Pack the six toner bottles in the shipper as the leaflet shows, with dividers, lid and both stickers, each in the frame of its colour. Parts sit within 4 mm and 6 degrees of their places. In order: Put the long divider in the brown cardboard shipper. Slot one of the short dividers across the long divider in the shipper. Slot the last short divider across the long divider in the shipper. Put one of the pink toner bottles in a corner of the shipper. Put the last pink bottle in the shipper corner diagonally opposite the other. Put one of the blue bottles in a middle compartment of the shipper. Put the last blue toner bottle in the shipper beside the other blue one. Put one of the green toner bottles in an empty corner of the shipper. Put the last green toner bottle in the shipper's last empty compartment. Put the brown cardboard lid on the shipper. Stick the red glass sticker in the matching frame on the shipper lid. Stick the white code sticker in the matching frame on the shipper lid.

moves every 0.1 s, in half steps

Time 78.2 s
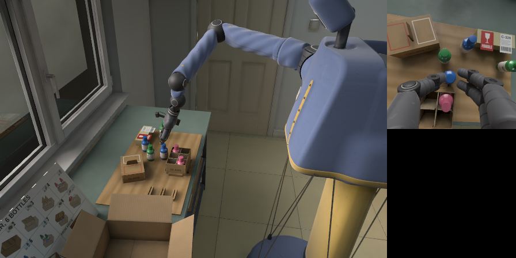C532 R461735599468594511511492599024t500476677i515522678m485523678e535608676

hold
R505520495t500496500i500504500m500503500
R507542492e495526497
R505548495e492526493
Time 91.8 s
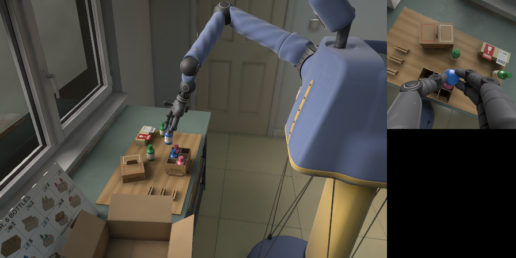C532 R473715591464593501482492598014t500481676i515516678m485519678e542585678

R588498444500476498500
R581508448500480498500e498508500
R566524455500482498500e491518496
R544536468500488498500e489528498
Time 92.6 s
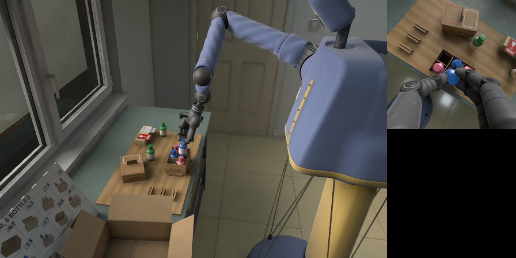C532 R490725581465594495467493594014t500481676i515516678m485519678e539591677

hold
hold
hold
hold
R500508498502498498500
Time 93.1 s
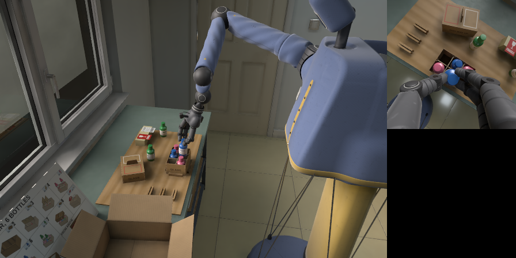C532 R490725580465594495467493594014t500481676i515516678m485519678e539591677

R499522496505498493500
R499532494
R499540496
R502550500
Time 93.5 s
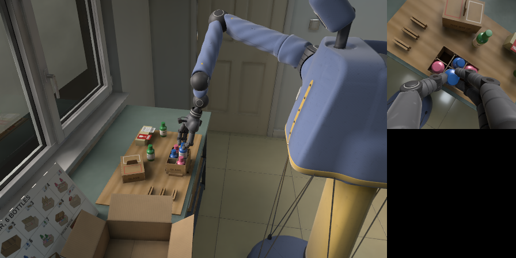C532 R489732580469595497466492594014t500481676i515516678m485519678e536595675

R502554500e492542500
R502548498e491538498
R502534498e496530501
R503516497
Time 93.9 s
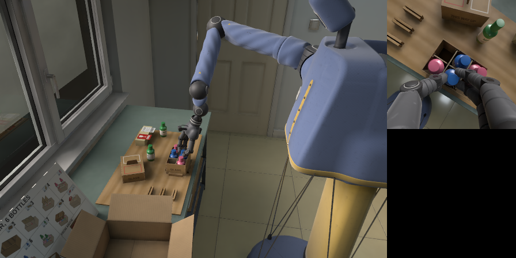C532 R489743580468595497466492594014t500481676i515516678m485519678e534603674

hold
hold
hold
Ri500495498m500492497
hold
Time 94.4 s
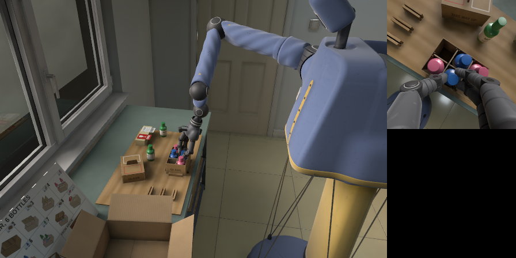C532 R490744580468595496466492594014t500481676i515516678m485519678e534604674

R502498498t500507498i500496499m500494498
Rt500502499i500498499m500498499
Rt500499500i500501500m500501500
R502498498t500498500i500502500m500502500
Rt500497500i500503500m500503500
Rt500497500i500503500m500503500
hold
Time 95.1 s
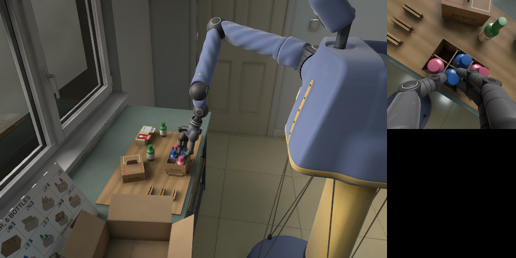C532 R490744580468595496466492594022t500477677i515520678m485522679e534604674

Rt500499500i500502500
R502492498i500501500
R502472498
R498448498i500501500
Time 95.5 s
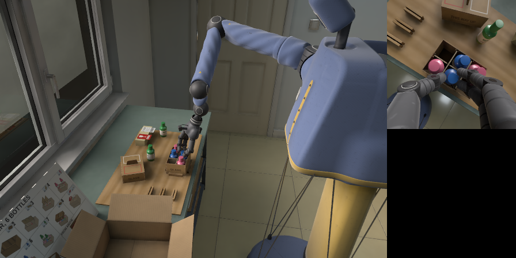C532 R489740580468595496466492594023t500476677i515521678m485523679e534602674

R486430501502500498500
R469426507502500491500e509442496
R440448517505500485500
R415474524508500482500
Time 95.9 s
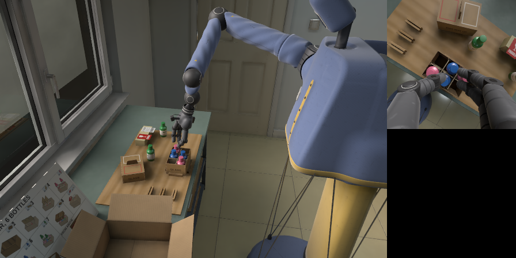C532 R480728583475597499465492593024t500476677i515522678m485523679e535591673

R404492527510500479500
R402496527509500477500
R404498527508500480500e456496440
R408500528508500482500
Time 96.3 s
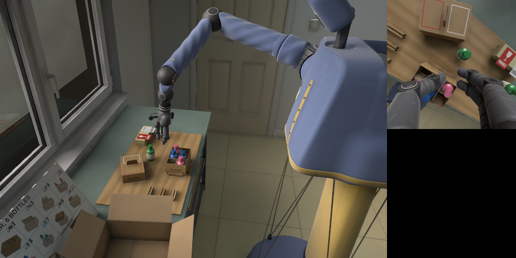C532 R458728590492600504464493593024t500476677i515522678m485523679e527590662

R417508524508500488500
R429520520505500493500
R447524518503500497500
R466524512m500499500
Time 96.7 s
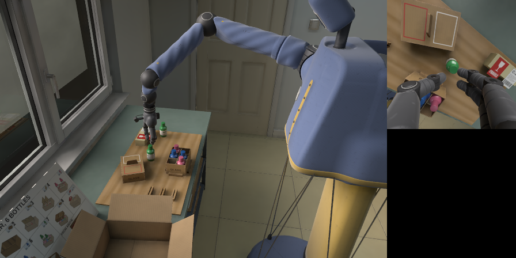C532 R444733595498600507463493593024t500476677i515522678m485523679e520593651

R484512503
hold
hold
hold
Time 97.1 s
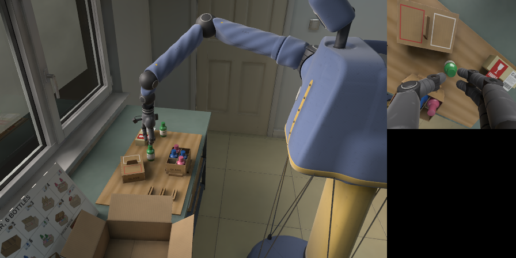C532 R443734595497600507463492593023t500476677i515522678m485522679e519594650

hold
R502520498500502500500t500496500i500504500m500504500
R502542500
R502546500
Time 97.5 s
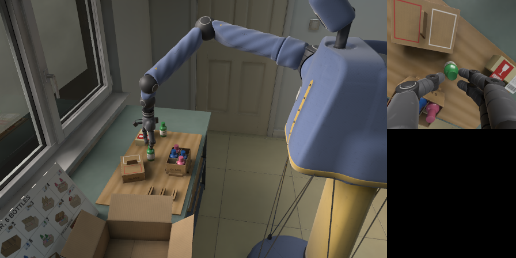C532 R443739595498600507464492593028t500474677i515525678m485525679e518598649

R502534498
R503520497
R503504497
hold
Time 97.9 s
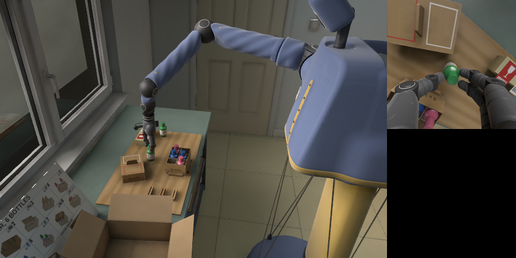C532 R443744595497600507464492593031t500472677i515526678m485526679e517601649

hold
Rt500504500i500495500m500495500
Rt500505500i500494500m500494500
Rt500505500m500494500
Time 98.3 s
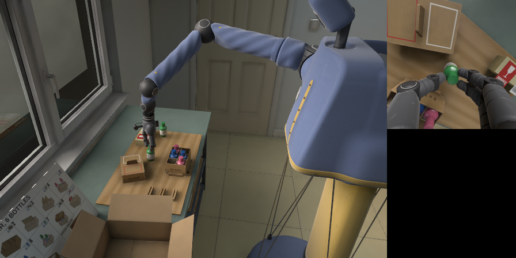C532 R443744595497600507464492593023t500476677i515522678m485522679e517601649

Rt500505500i500494500m500494500
Rt500505500i500494500m500494500
Rt500505500i500494500m500494500
Rt500500499i500498499m500499499
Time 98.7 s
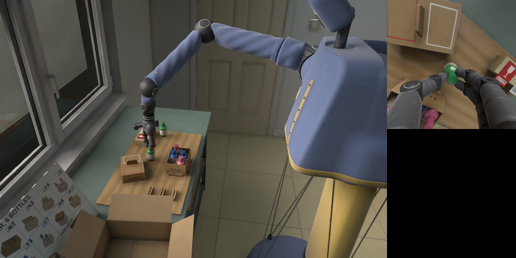C532 R443744595497600507464492593015t500480677i515517679m485518679e517601649

Rt500504498i500497498m500496498
Rt500508497i500495497m500493497
Rt500511496i500493497m500491497
R502492498
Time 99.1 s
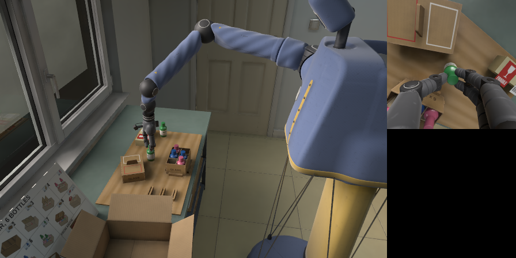C532 R443744595497600507464492593013t500481676i515516678m485517678e517601649

R502472498
R502448498
R502424498
R505410497
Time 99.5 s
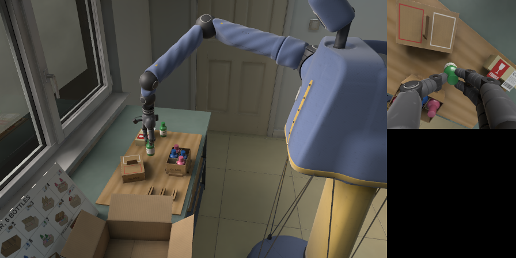C532 R443732595497600507464492593013t500481676i515516678m485517678e519595650

R512406489500496500500e515442503
R526412478502490500500
R545432462502482500500
R562456448500476498500
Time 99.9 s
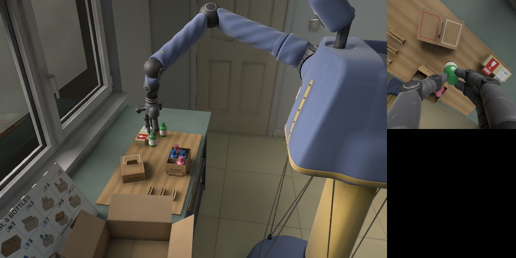C532 R450716589496600507455492589013t500481676i515516678m485517678e523582652

R573478439500472498500
R574490437502470498500
R576498436502470498500
R575502439500472498500
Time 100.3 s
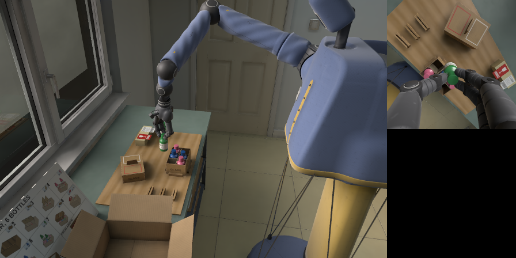C532 R466715576495600507436491577013t500481676i515516677m485517678e524578651

R563516450500476498500
R547532461500482500500e487518488
R526540478e485526489
R509536492e489528498
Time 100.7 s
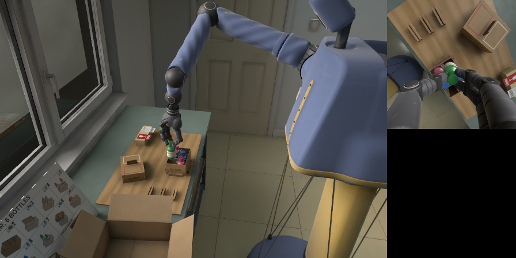C532 R474722570494600506429491569013t500481676i515516678m485517678e521581648

R502520498498500498500e497518505
hold
hold
hold
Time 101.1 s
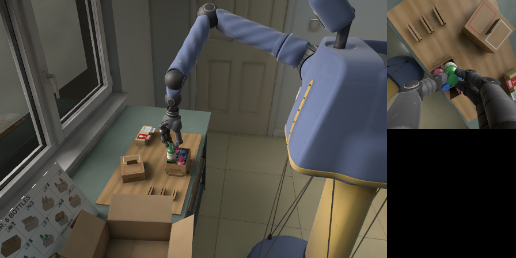C532 R474724570494600505428492569013t500481676i515516678m485517678e521582648

hold
hold
R504510499502500500500
R506522499
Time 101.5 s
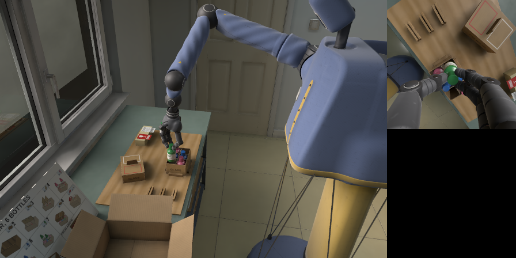C532 R475725570495600506428492569013t500481676i515516677m485517678e520583648

R503534497
R502540498
R502548498
R502552498500500502500
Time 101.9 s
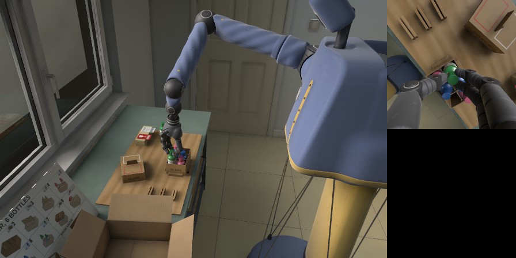C532 R475736570495600506428492569013t500481676i515516678m485517678e518590647

R502544498
R502532498
R502516500
hold
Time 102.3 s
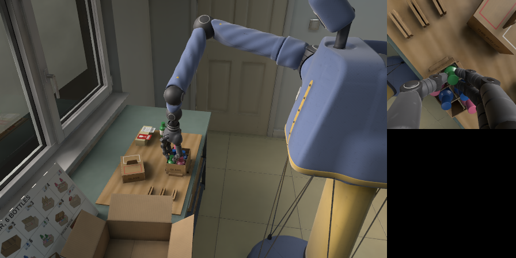C532 R475743570494600506428492569013t500481676i515516678m485517678e516596646

hold
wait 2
Rt500507498i500496499m500493498
Rt500502499i500499500m500498499
Rt500499500i500501500m500501500
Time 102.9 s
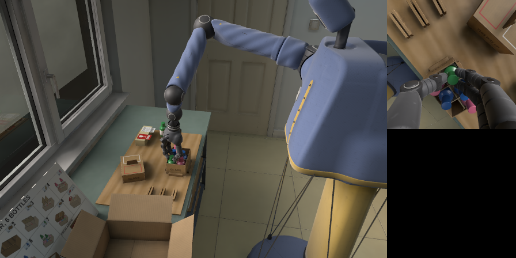C532 R475743570494600506428492569014t500481676i515516678m485517679e516596646

R502496498t500498500i500502500m500502500
Rt500497500i500503500m500503500
Rt500497500i500503500m500503500
Rt500498500
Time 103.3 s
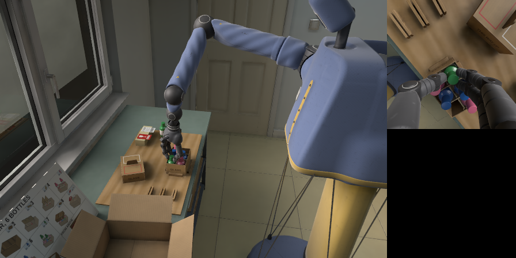C532 R475743570494600506428492569019t500478676i515519678m485520679e516595646

R502498498t500500499
R502494498t500501500i500502500m500502500
R502470498t500499500m500501499
R500444502500502500500i500502500
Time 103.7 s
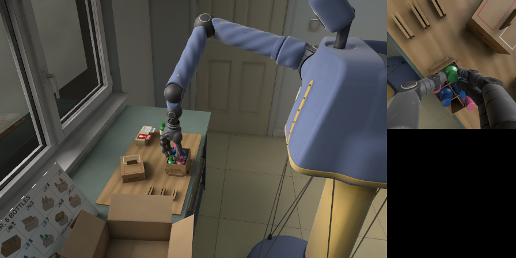C532 R475739570494600506429492570023t500477676i515521678m485522678e517594646

R497430523500510502500e524456526
R490434549499522506500e537458547
R484458577498534511500
R480484596497540513500
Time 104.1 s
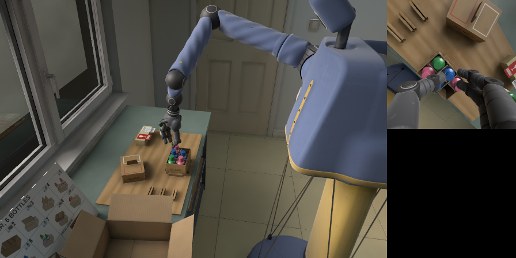C532 R472728583489599506444489582024t500476676i515522678m485522678e524586656

R477496603497542513500
R479496603499544515500
R479496601499544515500e546512562
R478496599497544515500e552534571
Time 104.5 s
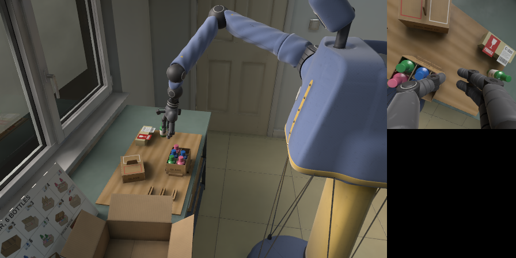C532 R467728603483598509471487595024t500476676i515522678m485522678e536588672

R476496599497544515500e555552574
R480498605499544515500
R477496603499544515500
R479496601499544515500
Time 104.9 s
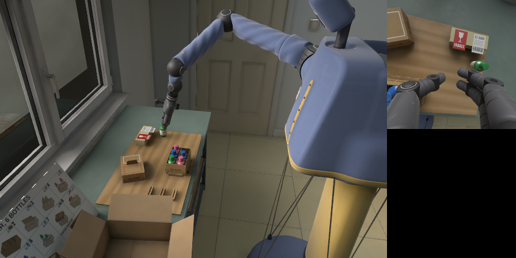C532 R461728629476596514510488599024t500476676i515522678m485522678e547596686

R479498601499544515500
R478502599499542515500
R479512591499532513500e528522527
R482524580500520508500e521522520
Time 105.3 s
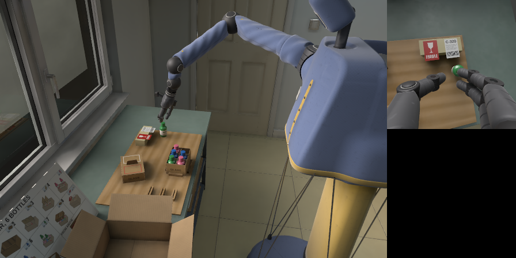C532 R456730651472594520538492592024t500476676i515522678m485522678e555600693

R486526560501510504500e513522514
R492524539
R497514515
hold
